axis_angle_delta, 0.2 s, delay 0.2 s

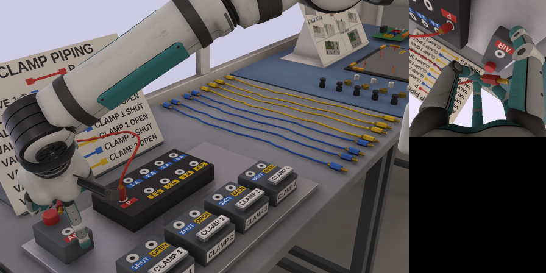R 621 484 111, 51 -35 -79, 57 82 0, 0, tips 0 -6 133, 88 -29 145, 5 7 133, -6 7 134, -88 -29 145. Base. Camera -2 843 558, 57 -69 -45, -77 -64 -1

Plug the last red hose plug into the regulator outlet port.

position: -1.9 -0.9 3.8; rotation: 0.20 0.31 -0.93 6.5; thumb: 0.0 0.6 -0.5; index: 0.1 0.1 0.0; middle: -0.4 -0.5 -0.5; ring: 0.6 -0.6 -0.6; little: 0.0 0.0 0.0
base: 0.0 0.0 0.0
